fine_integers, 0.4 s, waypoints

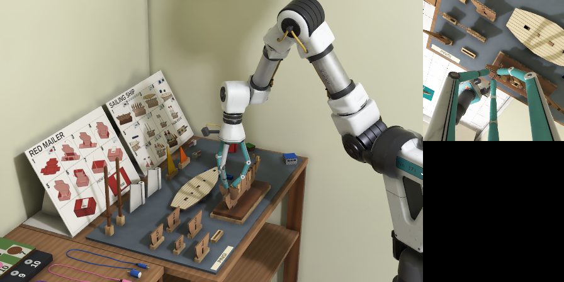R 262 -555 139, 9 6 -99, -84 -54 -11, 22, tips 0 -18 200, 15 8 200, -15 8 199. Base. Camera 1321 961 1118, -50 -76 -41, -84 54 1
26235,-55503,13904,-26729,14575,-759,2211,0,-1768,19994,1531,843,19985,-1500,842,19910,0,0,0

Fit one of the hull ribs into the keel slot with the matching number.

26580,-55267,13447,-26729,14575,-755,2174,0,-1752,19989,1503,803,19941,-1514,808,19908,1,-14,0
